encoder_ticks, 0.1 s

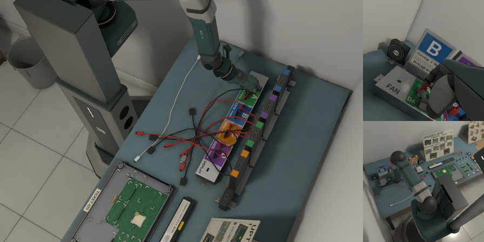R joints 76 63 110 -40 16, 213 -525 43, 20 -14 -97, 2 -99 14, 0, tips 17 35 107, 19 53 110, 6 45 63. Torso joints 769. Base. Camera -569 -817 1431, 34 29 -89, 53 -85 -7
2916,2765,3303,1596,2227,0,17,35,107,19,53,110,6,45,63,769,0,0,2048

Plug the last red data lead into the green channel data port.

2915,2775,3293,1599,2220,1,22,64,86,26,27,85,6,45,63,768,0,0,2048
